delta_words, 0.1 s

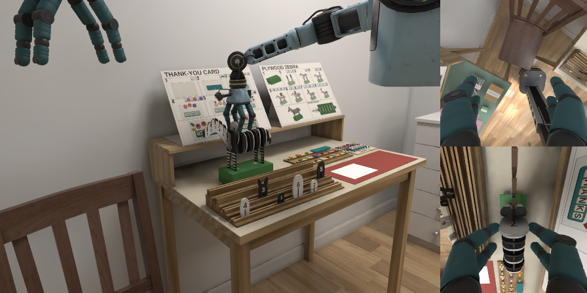R 57 219 1071, 0 100 1, -55 -1 83, 44, tips 19 -29 131, 19 31 132, -19 37 131, -19 -37 131. L -205 -20 458, 0 100 0, 45 0 89, 112, tips 19 66 131, 19 -66 131, -19 -66 131, -19 66 131. Base. Camera 427, -1 26 96, 100 4 0

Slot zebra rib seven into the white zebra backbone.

R down 11 tipaway 0 close 15t500506499i500491499m500500500 L right 0 B500500500
